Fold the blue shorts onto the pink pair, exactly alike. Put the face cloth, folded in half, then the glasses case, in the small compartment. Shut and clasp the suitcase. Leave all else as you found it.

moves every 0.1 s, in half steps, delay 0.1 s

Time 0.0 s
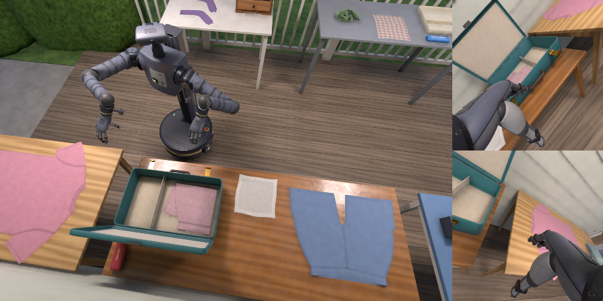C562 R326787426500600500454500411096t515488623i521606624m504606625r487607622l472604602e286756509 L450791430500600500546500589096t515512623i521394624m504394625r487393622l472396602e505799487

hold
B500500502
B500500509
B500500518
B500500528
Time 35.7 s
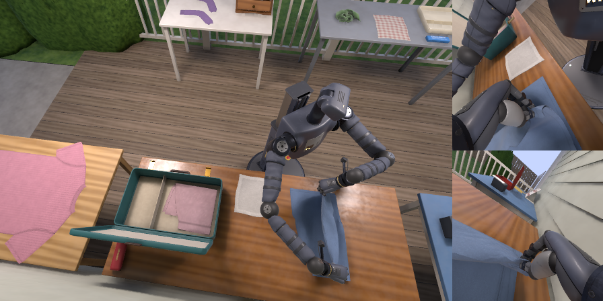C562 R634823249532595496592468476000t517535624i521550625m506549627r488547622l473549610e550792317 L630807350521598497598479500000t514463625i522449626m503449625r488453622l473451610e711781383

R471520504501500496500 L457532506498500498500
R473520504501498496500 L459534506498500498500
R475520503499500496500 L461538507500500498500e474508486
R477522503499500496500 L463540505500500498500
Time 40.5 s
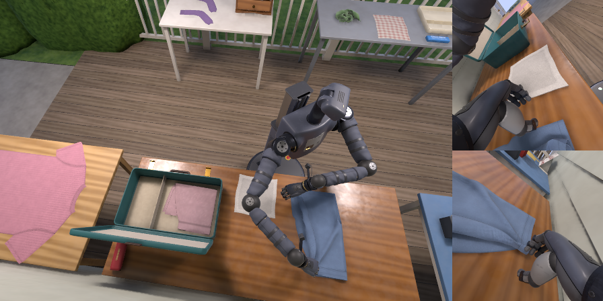C562 R599830257500600500594500467041t515519624i521575625m504574625r488575622l472577609e527787324 L589829352500600500599500513041t515481624i521426625m504426626r487425621l472423609e689789374

R495458522500514500500 L508456485500480500500e509452495
R497458524500514500500 L510458485500482500500e509442495
R499460522500512500500 L512462485500484500500e514446500
R501464520502510500500 L512466485500484500500e510456501
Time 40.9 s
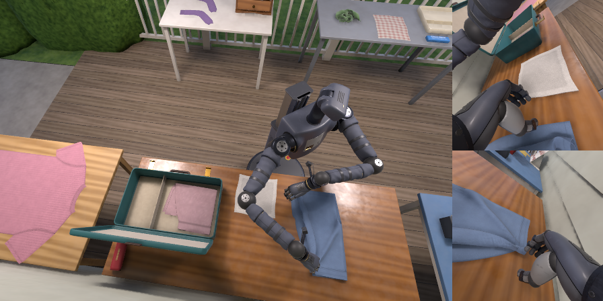C562 R598821262500600499590500457041t515519624i521575625m504574625r488575622l472577609e521783327 L591821349500600500597500526041t515481624i521426625m504426626r487425621l472423609e691779373

R502470516500508500500 L512470487500488500500e510460501
R500482512500506500500 L511482491500492500500e508468503
R501490506 L507490495
hold
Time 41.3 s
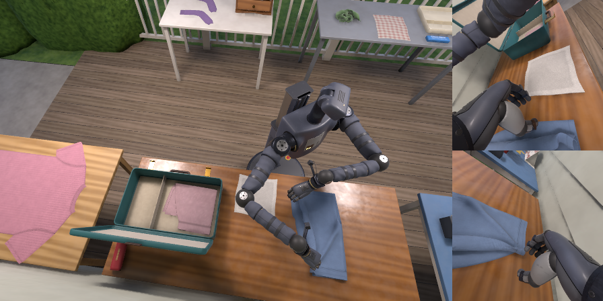C562 R598815265500600499588500452041t515519624i521575625m504574625r488575622l472577609e518780328 L593815347500600500594500534041t515481624i521426625m504426626r487425621l472423609e693770373

hold
R500500500
R502500502 L502500500500498500500t500506500i500494500m500494500r500494500l500495500
R510500503 L512500498500496500500t500514500i500486500m500486500r500486500l501489500
R519500507 L525500495500492500500t500522500i500479500m500478500r500478500l501484498
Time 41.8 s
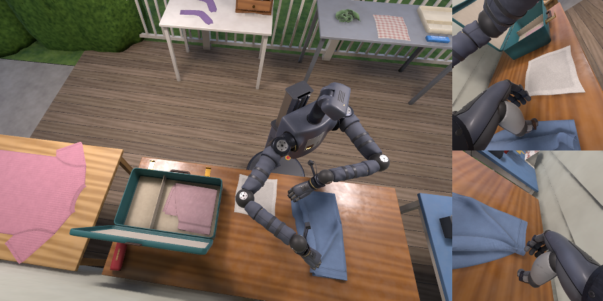C562 R598815265500600500588500452041t515519624i521575625m504574625r488575622l472577609e519780328 L593815346500600500594500534042t515482624i521425625m504424626r487424621l472422609e694770373

R531502512 L537502493500488500500t500525499i500475499m500476500r500477500l500482495
R536504515 L544504492500484500500t500519498m500481499r500484500l500487495
R538506515 L548506490500482500500l499490496
R538508515 L548508490500482500500i500498499r500495500l499494497
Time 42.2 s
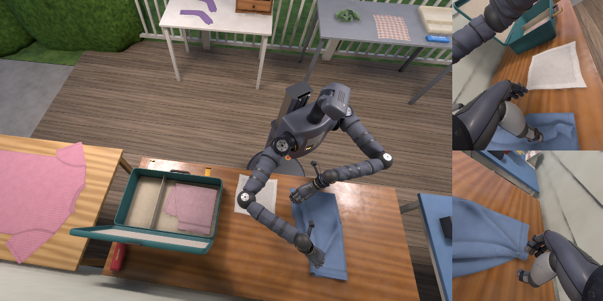C562 R604815267500600500588500452041t515519624i521575625m504574625r488575622l472577609e521781326 L600815345500600500591500542096t515509624i521396625m504398626r487398622l473401605e700770376

R538510515 L548510490500482500500m500499500
R538512517 L545512492500482500500i500499500l500498499
R536514517 L544514492500480500500
R534516517 L541516494500480500500e526500518
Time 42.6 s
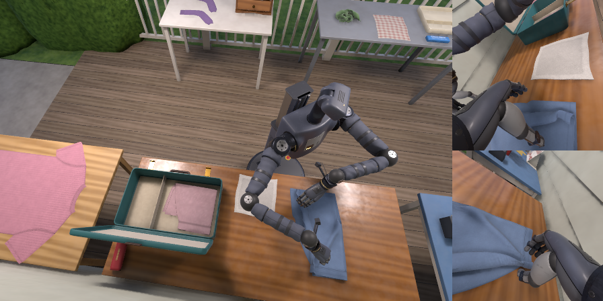C562 R612817271500600500588500453041t515519624i521575625m504574625r488575622l472577609e525782324 L611817343500600500584500554096t515512623i521394624m504394625r487393622l472396602e708770380

R532516515 L537518493500482498500e522498515
R530516514 L537518493500482498500
R530518516 L535518493500480500500
R530520516 L533518494500482500500
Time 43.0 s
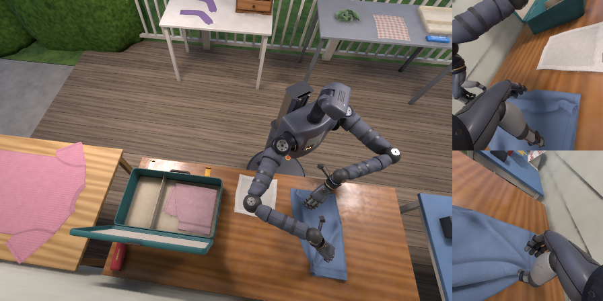C562 R619821274500600500588500453041t515519624i521575625m504574625r488575622l472577609e528784323 L619821341500600500575500566096t515512623i521394624m504394625r487393622l472395602e713771384

R530520516 L531520494500482500500
R528522516 L529522494500484500500
R528526516 L527528496500486500500
R528530518 L527532496500488500500
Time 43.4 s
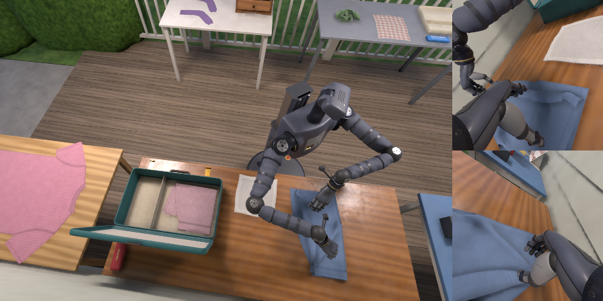C562 R625826277500600500588500452041t515519624i521575625m504574625r488575622l472577609e532786321 L626826340500600500566500576096t515512623i521394624m504394625r487393622l472395602e717774388

R526536518 L527536496500488500500
R524540515 L523538497500488500500
R518540513 L516540498498490500500
R511540508 L510540497498490498500e500522502
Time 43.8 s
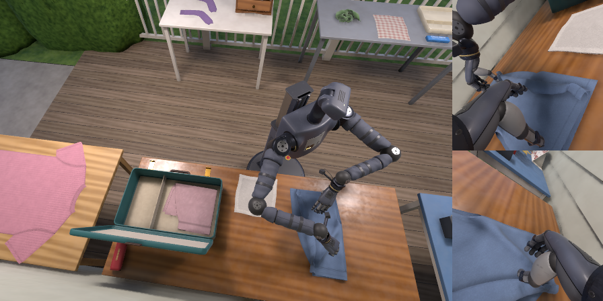C562 R631833281500600500588500453041t515519624i521575625m504574625r488575622l472577609e535790321 L631833339499600500558500581096t515512623i521394624m504394625r487393622l472395602e720779391

R505538505e502512500 L504538499e498516500
R502534502 L500534500500498500500
R500526500 L500528500
R498522502 L500520500
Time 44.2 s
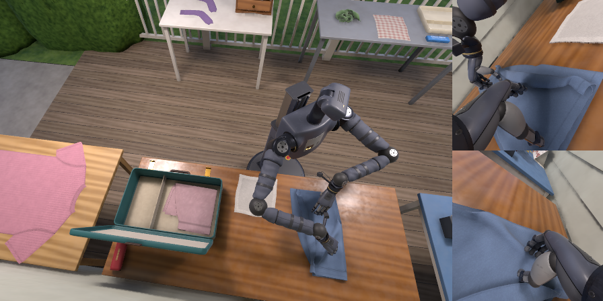C562 R633841282500600500588500452041t515519624i521575625m504574625r488575622l472577609e536793321 L633842338500600500554500584096t515512623i521394624m504394625r487393622l472395602e720783391

R494510501 L494510501
R488502500 L486502502
R483500504 L479498503
R479500505 L475500503
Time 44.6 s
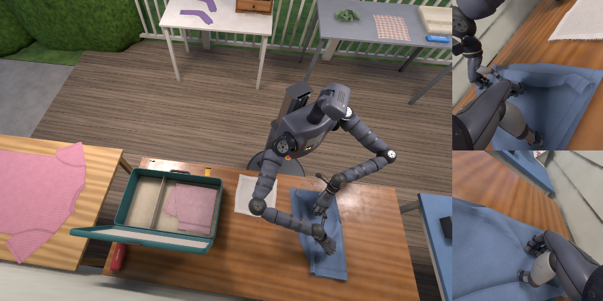C562 R632844282500600500588500452041t515519624i521575625m504574625r488575622l472577609e535794322 L631844339500600500554500584096t515512623i521394624m504394625r487393622l472395602e719786391

R475500505 L473500504
R473500504 L471500504
R473500504 L469500504
R475500507 L469500504
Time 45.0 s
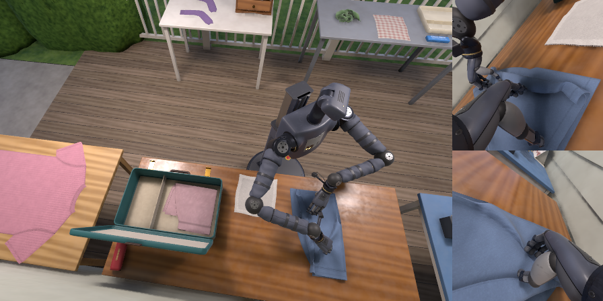C562 R627844283500600500588500452041t515519624i521575625m504574625r488575622l472577609e531793324 L626844339500600500555500584096t515512623i521394624m504394625r487393622l472395602e715787387

R475500505 L469498504
R473500504 L471498504
R473498504 L471500504
R475498507 L469500504e476496483
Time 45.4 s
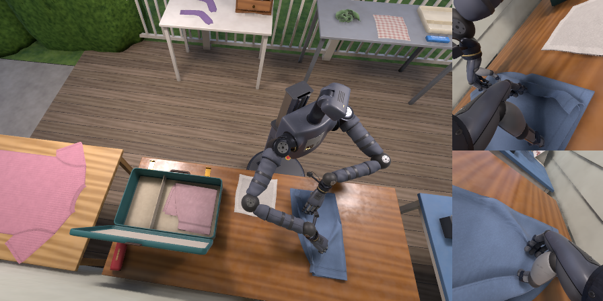C562 R621844284500600500588500452041t515519624i521575625m504574625r488575622l472577609e525792326 L619844340500600500554500584096t515512623i521394624m504394625r487393622l472395602e710788384

R475500505 L469500504e474496482
R475500505 L469500504e474502484
R473500504 L471500504
R477500505 L475500503
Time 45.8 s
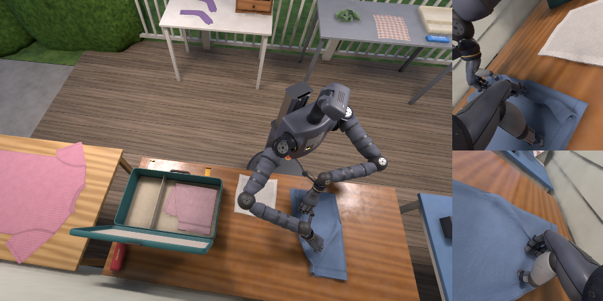C562 R615844285500600500588500452041t515519624i521575625m504574625r488575622l472577609e521790328 L612844341500600500554500584096t515512623i521394624m504394625r487393622l472395602e705788381

L486500502
R498500502 L496500501
R500500500
hold
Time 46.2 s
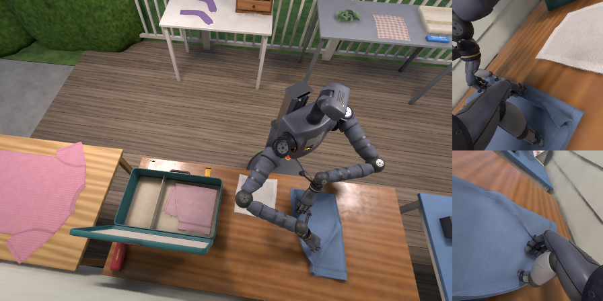C562 R612844286500600500588500452041t515519624i521575625m504574625r488575622l472577609e518790330 L609844341500600500554500584096t515512623i521394624m504394625r487393622l472395602e702789379

hold
hold
hold
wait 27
R490500503 L488500502
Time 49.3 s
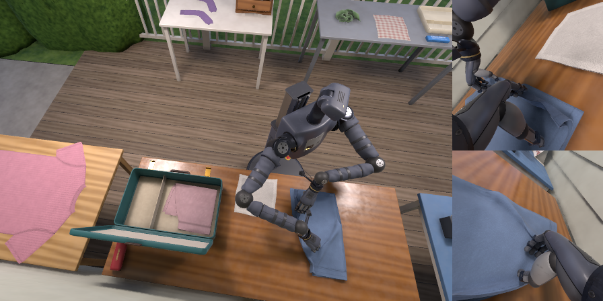C562 R612844286500600500588500452041t515519624i521575625m504574625r488575622l472577609e518790330 L609844341500600500554500584096t515512623i521394624m504394625r487393622l472395602e702789379

R479500505 L475500503
R473498504 L469500504
R473498504 L469500504e473518492
R475500507 L469500506e472538498
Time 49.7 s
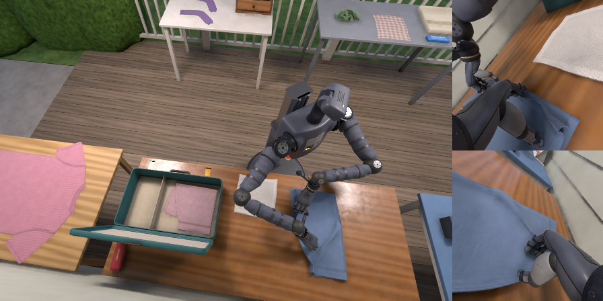C562 R608844287500600500588500452041t515519624i521575625m504574625r488575622l472577609e515788332 L604844342500600500555500584096t515512623i521394624m504394625r487393622l472395602e698790377

R475500507 L471500506e471546502
R473500504 L471500504e469544502
R473500504 L469502504e467544504
R475500505 L469500504e467540504
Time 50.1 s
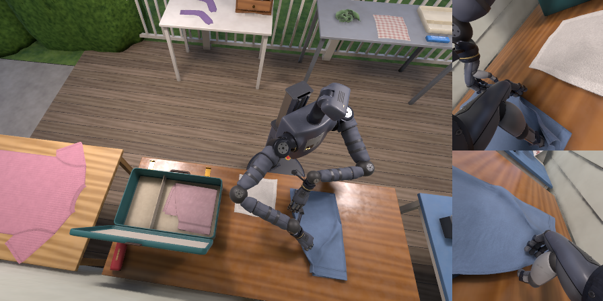C562 R602844288500600499588500452041t515519624i521575625m504574625r488575622l472577609e511786335 L598844343500600500554500584096t515512623i521394624m504394625r487393622l472395602e692798377

R475500505 L471500504e470524500
R477500505 L473500502
R479500505 L475500503
R483500504 L481500504
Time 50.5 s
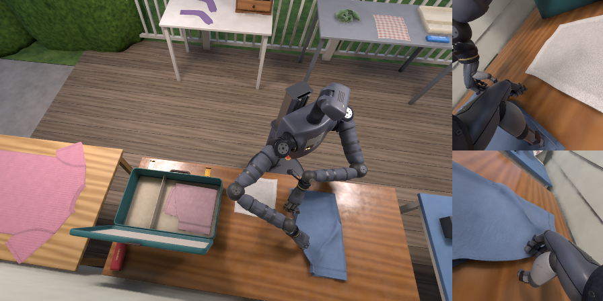C562 R597844289500600500588500452041t515519624i521575625m504574625r488575622l472577609e507784338 L591844343500600500554500584096t515512623i521394624m504394625r487393622l472395602e685804377

R486498502 L485498504
R490492503 L488492502
R490484503 L486484502
R486474502500502500500 L488472500
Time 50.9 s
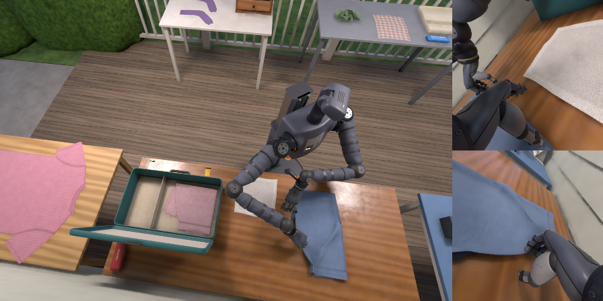C562 R594843289500600500588500453041t515519624i521575625m504574625r488575622l472577609e505782340 L588843344500600500554500584096t515512623i521394624m504394625r487393622l472395602e682804376

R484466502500504500500 L492466501500498500500
R484462502500508500500 L498462500e498468488
R484462502500510500500 L505460497500498500500e504460486
R484464502500510500500 L511458493500498500500e507466491
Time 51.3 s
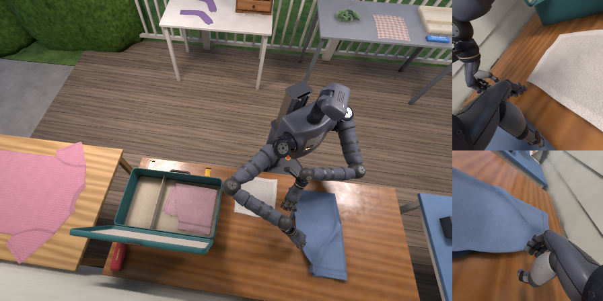C562 R591836290500600499586499449041t515519624i521575625m504574625r488575622l472577609e502779343 L587836344500600500554500584096t515512623i521394624m504394625r487393622l472395602e680800374

R486464502500512500500 L515458492500496500500e513462492
R488464502500512500500 L522460489e521448491
R490466503500510500500 L528460486500498500500e529442494
R492470503502510500500 L534464485500498500500e536440499
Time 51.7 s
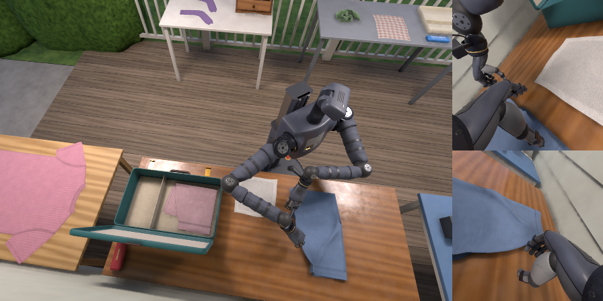C562 R587828290500600499581499442041t515519624i521575625m504574625r488575622l472577609e500776346 L590827342500600500552500586096t515512623i521394624m504394625r487393622l472395602e683790372

R494472501500510500500 L538468485500496500500e534440501
R496478499500508500500 L536474487e530456504
R498486500500506500500 L528480488e525466505
R500492500 L517490492
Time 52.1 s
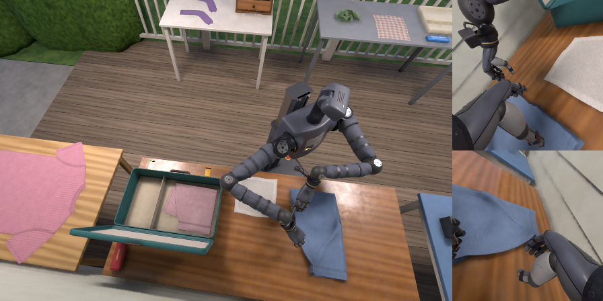C562 R586823290500600500577499436041t515519624i521575625m504574625r488575622l472577609e499775347 L598820339500600500550500587096t515512623i521394624m504394625r487393622l472395602e690779372

L506498499
hold
hold
hold
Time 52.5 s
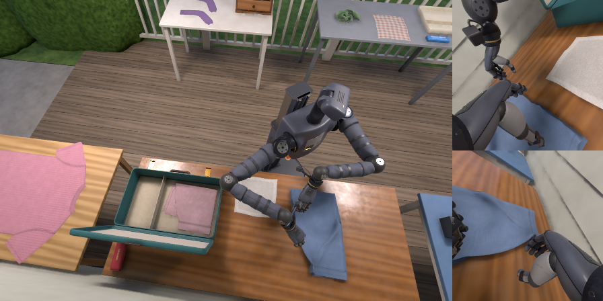C562 R586822290500600499577499436041t515519624i521575625m504574625r488575622l472577609e498774347 L599820338500600500550500587096t515512623i521394624m504394625r487393622l472395602e692776373

hold
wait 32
R500500500500502500500t500494500i500506500m500507500r500507500l500506500 L515500494500498500500t500488502i500509501m500506500r500506500l500504502
R500500500500504500500t500491500i500509500m500509500r500509500l500508500 L534500486t500482502i500515501m500512500r500512500l500509505
R502500502500508500500 L551500481500496502500t500483501i500514500m500512500r500511500
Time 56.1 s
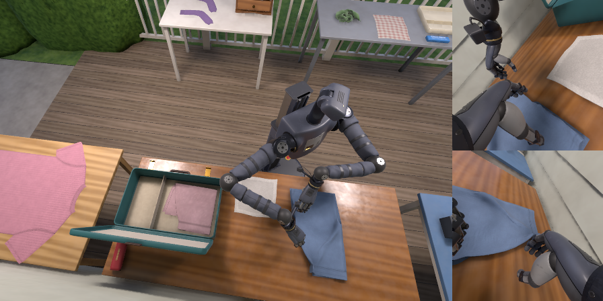C562 R586823290501600500576499435046t515516624i521577625m504578625r488578622l472580609e498774347 L601820337500600500549500587094t515507624i521400625m504397625r487396622l472398603e693776373

R501498504500510500500l500504500 L562500476500494502500t500488500i500512500m500512500r500511500l500506503
R501498506500512500500 L568500473500494500500t500496500i500506500m500512500r500511500l501509503
R501498506500512500500 L569500471498494500500t500498500i500502500m500502500r500509500l501509502
R503500508500512500500 L567502469498494500500t500489499i500505500m500501500r500507500l500508502e545498526
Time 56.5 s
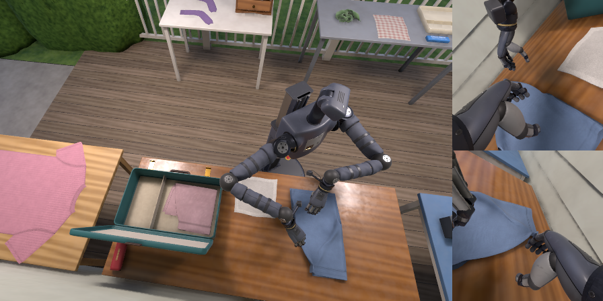C562 R586822291501600499571499429058t515510624i521583625m504583625r488584622l472586609e498774347 L615820332499600499546501589064t515492624i521414625m504413625r487411622l472409608e702777378

R505500511500512500500 L567502471500494500500t500497500i500503500m500503500r500502500e541496526
R502500512500512502500 L562502472500494500500t500493500i500505500r500502500l500501500e539498525
R502500512500512502500 L558502472498494500500t500504500i500501500m500505500
R504500513500512500500 L554500471498494500500t500503500i500499500m500502500
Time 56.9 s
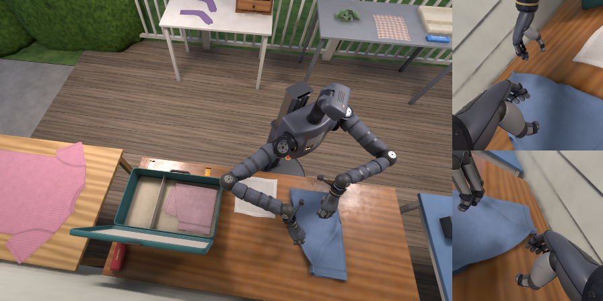C562 R587822294500600499564500423058t515510624i521583625m504583625r488584622l472586609e498774347 L629821325499600499542502591055t515486624i521418625m504415625r488416622l472414609e711777383

R506500515500512498500 L552502473498494500500i500499500
R506500517500512500500 L548502474498494502500
R506500517500514500500 L546504474500494502500
R511502520500518500500 L544506474500496500500
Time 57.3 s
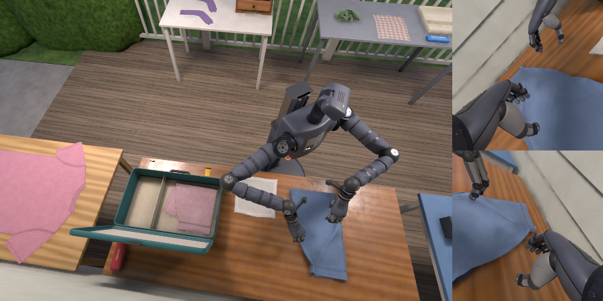C562 R588822297500600499557499418058t515510624i521583625m504583625r488584622l472586609e498774347 L640821319499600497538503593058t515490624i521417625m504416625r488416622l473414609e717778387

R517506525500524500500 L538510473
R526512532500528500500 L538516471
R533516537498528500500 L538522471
R541520540498528500500 L536528471e503510505
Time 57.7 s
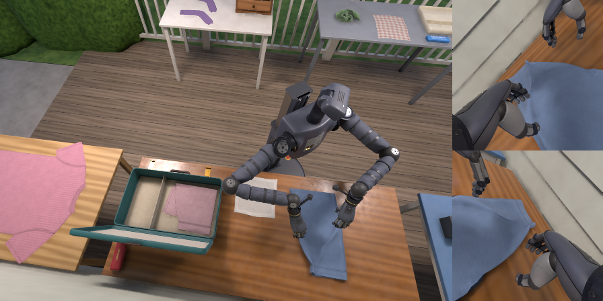C562 R592824303501600499540499409058t515510624i521583625m504583625r488584622l472586609e501777343 L648824313499600497537503593058t515490624i521417625m504416625r488416622l473414609e719780390

R541526540498530500500e555538449 L532532474e502510502
R538530535498530500500 L523536479e500514502
R534532531498528500500 L516538486
R525538524500520500500 L507538493
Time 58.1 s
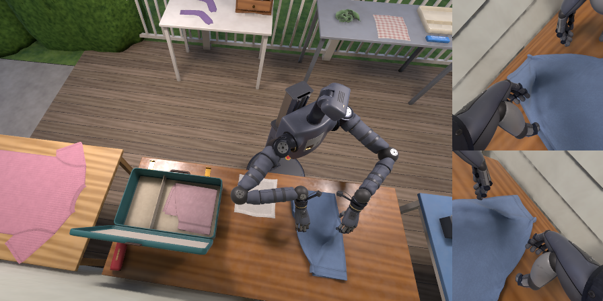C562 R601830310501600497520497402058t515510624i521583625m504583625r488584622l472586609e512785333 L654831308499600498537503593058t515490624i521417625m504416625r488416622l473414609e719782390

R516540514500510500500 L502536498
R509538507 L500534500
R505534505 L500526500
R502520502 L500516502
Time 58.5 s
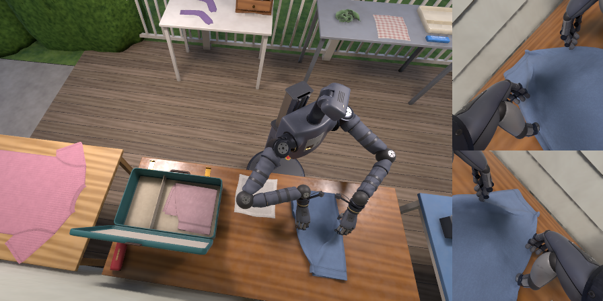C562 R604838313501600497512497401058t515510624i521583625m504583625r488584622l472586609e520792330 L655839307499600497537503593058t515490624i521417625m504416625r488416622l473414609e719787391

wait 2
R500500500
L500500500
R500504500 L500502498
R500506500 L500506500
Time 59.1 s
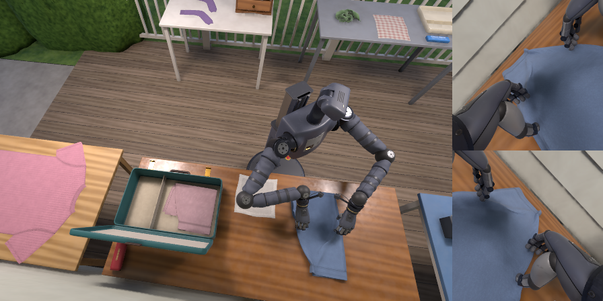C562 R604840313501600497513497401058t515510624i521583625m504583625r488584622l472586609e520793330 L655840307499600497537503593058t515490624i521417625m504416625r488416622l473414609e719788391

R500510500 L498510500
R500512500 L498514500
R500514500 L498516500
R500516500 L500516502
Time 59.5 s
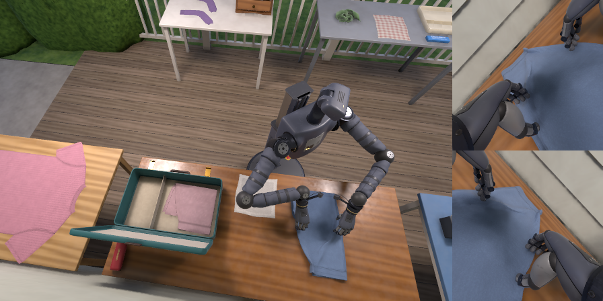C562 R604842313501600497513497401058t515510624i521583625m504583625r488584622l472586609e520794330 L655842307499600497537503593058t515490624i521417625m504416625r488416622l473414609e718789391

R500516500 L500514502
R500514502 L500514500
R500510502 L498512500
R500508500 L498508500
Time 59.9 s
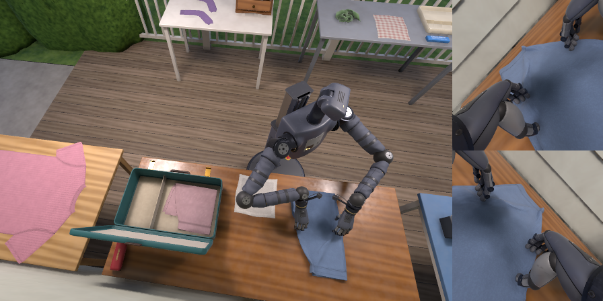C562 R604845313500600497513497401058t515510624i521583625m504583625r488584622l472586609e520795331 L655845307499600497537503593058t515490624i521417625m504416625r488416622l473414609e718791391

L500504502
Rt500500501
R500504500 L500504500
Rt501500501
